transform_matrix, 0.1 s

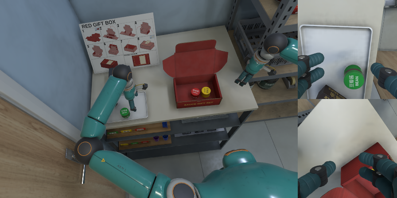R 522 -126 145, 8 18 -98, -78 63 5, 32, tips 0 -25 145, 12 24 147, -12 24 147. L 492 384 105, 1 -1 -100, -100 0 -1, 65, tips 0 42 145, 12 -40 146, -12 -41 146. Base. Camera 42 249 929, 48 7 -87, -8 -99 -12
right matrix: -0.623 -0.778 0.079 0.522 -0.759 0.626 0.179 -0.126 -0.188 0.052 -0.981 0.145; gripper: 0.032; thumb: 0.000 -0.025 0.145; index: 0.012 0.024 0.147; middle: -0.012 0.024 0.147
left matrix: -0.001 -1.000 0.007 0.492 -1.000 0.001 -0.010 0.384 0.010 -0.007 -1.000 0.105; gripper: 0.065; thumb: 0.000 0.042 0.145; index: 0.012 -0.040 0.146; middle: -0.012 -0.041 0.146
base: 0.000 0.000 0.000

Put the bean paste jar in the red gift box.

right matrix: -0.623 -0.778 0.078 0.522 -0.759 0.626 0.179 -0.126 -0.188 0.053 -0.981 0.144; thumb: 0.000 -0.025 0.146
left matrix: 0.011 -1.000 0.005 0.479 -1.000 -0.011 -0.010 0.433 0.010 -0.005 -1.000 0.103; index: 0.012 -0.041 0.146
